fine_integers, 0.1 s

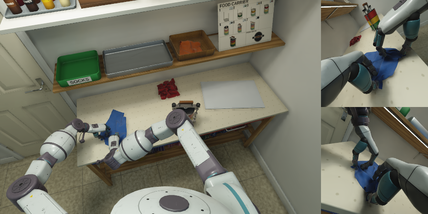R 663 202 833, 33 -5 -94, 93 -13 33, 52, tips 22 22 153, 30 94 154, 6 94 154. L 760 283 820, 1 -2 -100, -28 96 -3, 17, tips 22 -41 152, 30 -79 155, 6 -79 155. Base. Camera 49 21 2036, 56 -14 -81, -27 -96 -2
66316,20168,83294,21659,18822,3163,5202,2165,2181,15345,3011,9426,15439,580,9420,15436,75979,28311,82035,-4397,31082,-401,1746,2197,-4131,15241,2971,-7923,15490,573,-7911,15495,0,0,0

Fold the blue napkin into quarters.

66338,20223,82909,21614,18807,3167,5714,2213,1669,15335,3008,9430,15436,583,9445,15431,75985,28478,81571,-4385,31092,-419,1227,2102,-4166,15326,2971,-7323,15490,573,-7311,15495,8,-16,2
